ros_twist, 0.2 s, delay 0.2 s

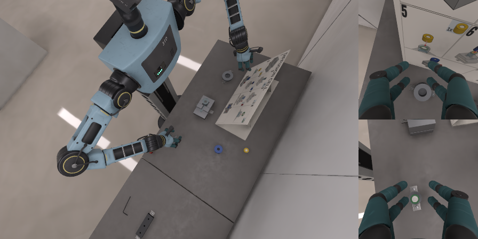R 234 -234 70, 8 43 -90, 98 -17 0, 41, tips 19 -29 131, 19 29 131, -19 28 131, -19 -28 131. L 389 320 125, 32 8 -94, 26 -97 0, 36, tips 19 26 131, 19 -26 131, -19 -25 131, -19 26 131. Base. Camera 516 -283 995, -32 15 -94, 83 53 -19

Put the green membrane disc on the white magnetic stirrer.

right_twist: {linear: {x: 0.000, y: -0.003, z: 0.002}, angular: {x: 0.00, y: 0.00, z: 0.02}}
right_gripper: {position: 0.041}
right_thumb: {thumb_x: 0.000, thumb_y: 0.000, thumb_z: 0.000}
right_index: {index_x: 0.000, index_y: 0.000, index_z: 0.000}
right_middle: {middle_x: 0.000, middle_y: 0.000, middle_z: 0.000}
right_ring: {ring_x: 0.000, ring_y: 0.000, ring_z: 0.000}
left_twist: {linear: {x: 0.000, y: 0.000, z: 0.000}, angular: {x: 0.00, y: 0.00, z: 0.00}}
left_gripper: {position: 0.036}
left_thumb: {thumb_x: 0.000, thumb_y: 0.000, thumb_z: 0.000}
left_index: {index_x: 0.000, index_y: 0.000, index_z: 0.000}
left_middle: {middle_x: 0.000, middle_y: 0.000, middle_z: 0.000}
left_ring: {ring_x: 0.000, ring_y: 0.000, ring_z: 0.000}
cmd_vel: {linear: {x: 0.000, y: 0.000}, angular: {z: 0.00}}
